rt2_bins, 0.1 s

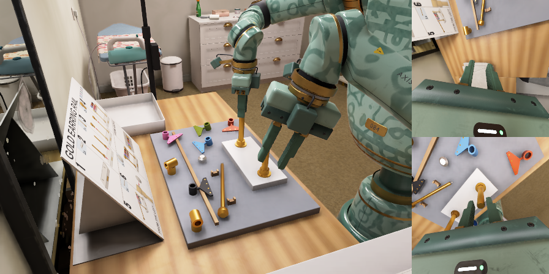R 368 -264 997, 0 0 -100, -57 -82 0, 26. L 481 89 1085, 32 -11 -94, -83 45 -34, 27. Base. Camera 732 465 1387, -28 -81 -51, -94 34 -2

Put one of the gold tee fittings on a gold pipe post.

0 133 129 137 128 128 126 194 128 128 128 128 128 128 193 128 128 128
